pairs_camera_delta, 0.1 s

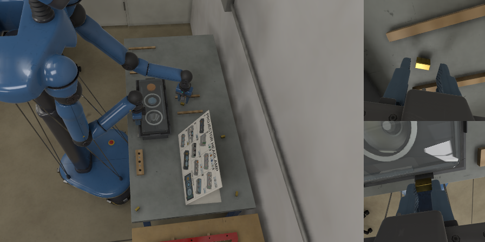R -246 -1 1685, -7 51 86, 12 86 -50, 23. L 9 -133 1869, -6 52 85, 94 31 -12, 40. Base. Camera 1587, 6 -51 -86

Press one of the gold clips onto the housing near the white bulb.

R: position x=-1 y=+3 z=+4 grip=-23 | L: position x=+0 y=+0 z=+0 | base forward=+0 left=+0 turn_left=+0.0
